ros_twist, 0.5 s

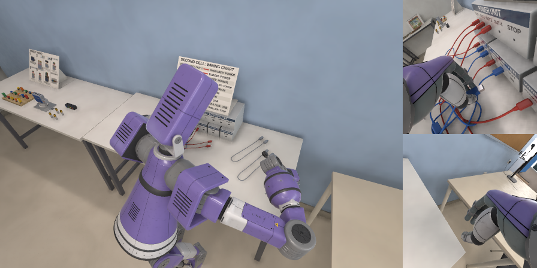R 467 -307 192, 7 6 -100, 78 -62 2, 25, tips 15 27 124, 24 67 125, 7 66 125, -10 41 66. L 451 412 73, 10 5 -99, 34 -94 -2, 10, tips 14 -35 124, 23 -59 125, 6 -59 125, -10 -43 56. Base. Camera -219 -502 1113, 48 54 -69, 72 -69 -3

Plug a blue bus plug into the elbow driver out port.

right_twist: {linear: {x: 0.000, y: 0.000, z: 0.000}, angular: {x: 0.00, y: 0.00, z: 0.00}}
right_gripper: {position: 0.026}
right_thumb: {thumb_x: 0.000, thumb_y: 0.000, thumb_z: 0.000}
right_index: {index_x: 0.000, index_y: 0.000, index_z: 0.000}
right_middle: {middle_x: 0.000, middle_y: 0.000, middle_z: 0.000}
right_ring: {ring_x: 0.000, ring_y: 0.000, ring_z: 0.000}
left_twist: {linear: {x: 0.075, y: 0.029, z: 0.000}, angular: {x: 0.02, y: 0.00, z: -0.04}}
left_gripper: {position: 0.000}
left_thumb: {thumb_x: 0.000, thumb_y: 0.000, thumb_z: 0.000}
left_index: {index_x: 0.000, index_y: 0.000, index_z: 0.000}
left_middle: {middle_x: 0.000, middle_y: 0.000, middle_z: 0.000}
left_ring: {ring_x: 0.000, ring_y: 0.000, ring_z: 0.000}
cmd_vel: {linear: {x: 0.000, y: 0.000}, angular: {z: 0.000}}
